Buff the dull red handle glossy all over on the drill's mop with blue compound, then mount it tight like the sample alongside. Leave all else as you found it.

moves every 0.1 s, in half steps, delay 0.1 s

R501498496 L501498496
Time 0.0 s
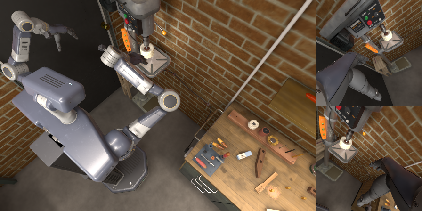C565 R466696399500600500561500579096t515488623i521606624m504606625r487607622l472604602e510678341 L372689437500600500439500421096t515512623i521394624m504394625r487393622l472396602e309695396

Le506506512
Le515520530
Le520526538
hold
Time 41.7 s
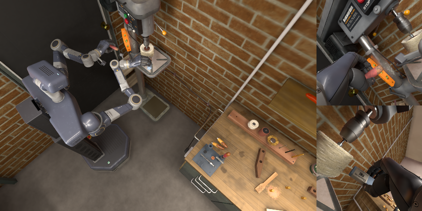C565 R479766463581559507558419512024t516528624i521567625m505566625r488565622l472564609e457775387 L413759495539571559460571441018t515470624i521437625m503437625r488438622l472440610e316753490

hold
hold
hold
hold
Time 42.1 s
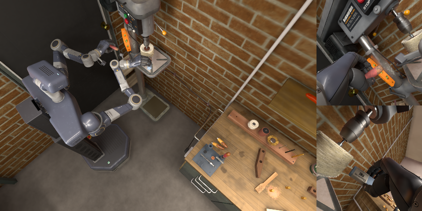C565 R479766463581559507558419512024t516528624i521567625m505566625r488565622l472564609e457775387 L413759495539571559460571441018t515470624i521437625m503437625r488438622l472440610e316753490

hold
hold
hold
hold
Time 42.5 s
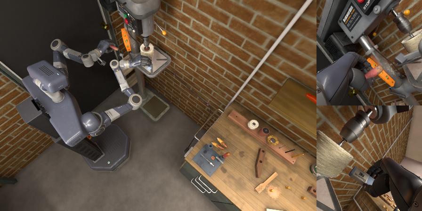C565 R479766463581559507558419512024t516528624i521567625m505566625r488565622l472564609e457775387 L413759495539571559460571441018t515470624i521437625m503437625r488438622l472440610e316753490

hold
hold
hold
Lt502469488i499519493m501508497r500505498
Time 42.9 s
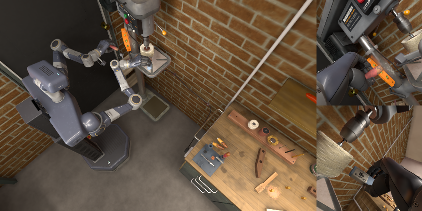C565 R479766463581559507558419512024t516528624i521567625m505566625r488565622l472564609e457775387 L413759495539571559460571441018t515470624i521437625m503437625r488438622l472440610e316753490

hold
hold
hold
hold
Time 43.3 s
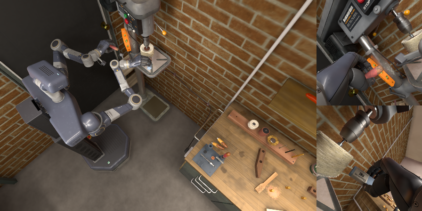C565 R479766463581559507558419512024t516528624i521567625m505566625r488565622l472564609e457775387 L413759495539571559460571441018t515470624i521438625m503437625r488439622l472440610e316753490

hold
hold
hold
hold
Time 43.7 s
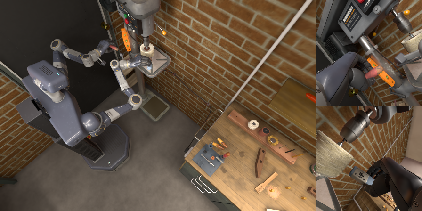C565 R479766463581559507558419512024t516528624i521567625m505566625r488565622l472564609e457775387 L413759495539571559460571441018t515470624i521438625m503437625r488439622l472440610e316753490

hold
hold
hold
hold
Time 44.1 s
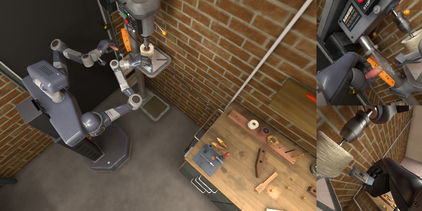C565 R479766463581559507558419512024t516528624i521567625m505566625r488565622l472564609e457775387 L413759495539571559460571441018t515470624i521438625m503437625r488439622l472440610e316753490

Lt503468487
hold
hold
hold
